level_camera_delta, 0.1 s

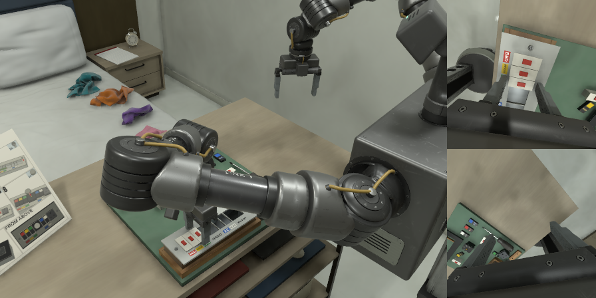R 231 597 1134, 0 100 0, 99 0 12, 110. L -66 770 704, 0 100 0, -66 0 75, 58. Base. Camera 848, 0 59 81, 100 0 0

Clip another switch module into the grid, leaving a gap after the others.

R500500500 L495486508 B500500500
